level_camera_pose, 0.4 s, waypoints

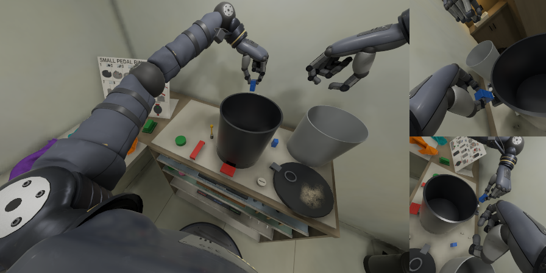R 302 192 321, 0 100 0, -68 0 73, 9, tips 17 30 106, 18 64 108, 7 44 74, -10 40 66, -21 39 59. L 184 265 486, 19 98 -9, -89 21 40, 4, tips 16 -33 124, 16 -59 125, 6 -45 62, -10 -43 56, -22 -42 51. Base. Camera 544, 0 77 63, 100 0 0
R576548330500600500432500573009t500500500i500500500m500500500r500500500l500500500 L546566371519598491411521540004t500500500i500500500m500500500r500500500l500500500 B500500500

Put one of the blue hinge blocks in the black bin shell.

R576548330500600500432500573008m500500499 L546570371519598491411521540000t502482494i502515494
